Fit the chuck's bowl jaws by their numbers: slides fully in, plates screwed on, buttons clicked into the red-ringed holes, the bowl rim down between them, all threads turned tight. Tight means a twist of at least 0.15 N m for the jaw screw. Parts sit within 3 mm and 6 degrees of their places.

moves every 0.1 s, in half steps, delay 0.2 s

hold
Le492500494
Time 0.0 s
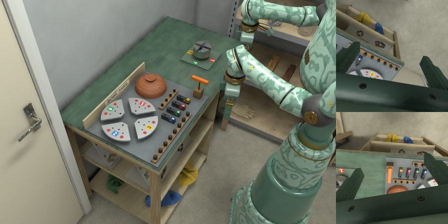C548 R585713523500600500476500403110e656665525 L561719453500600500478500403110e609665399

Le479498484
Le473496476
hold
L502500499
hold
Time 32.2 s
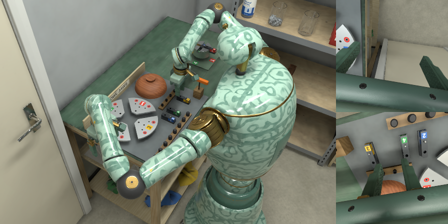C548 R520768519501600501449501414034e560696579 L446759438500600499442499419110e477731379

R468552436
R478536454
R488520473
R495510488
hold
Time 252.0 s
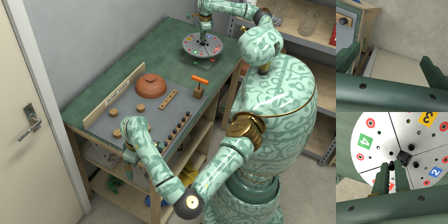C548 R554764622499600500487500599012e625720611 L479758414500600500460499408110e522732363

R497516500
hold
hold
R502500499
hold
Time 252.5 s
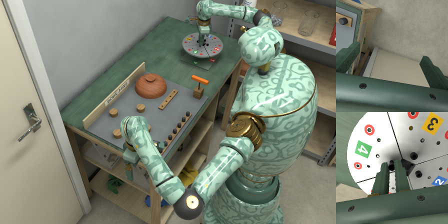C548 R552769621497600501487498599012e625722611 L479758414500600500460499408110e522732363

R502504499
R502508499
R502512499
R500512500
R500510500e500494500
R502508499
R500498500
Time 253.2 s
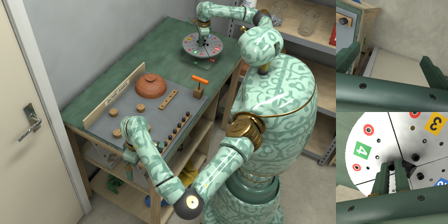C548 R552771622497600501487498599012e625722611 L479758414500600500460499408110e522732363

hold
hold
R502500499
hold
hold
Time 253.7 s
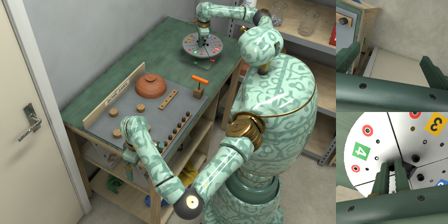C548 R552772621497600501487498599012e625722611 L479758414500600500460499408110e522732363

R502500499497512497500
R502498499496526495500
R502498499496540495500
R502500499499556498500
R502500499500578500500
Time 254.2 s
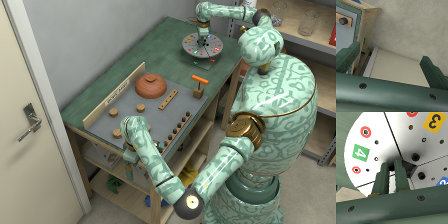C548 R552772621498600500495499600012e624721611 L479758414500600499460499408110e522732363

R502500499500596500500
R502498499498606501500
R502498499498608501500
R502498499498608501500
R502498499499608498500
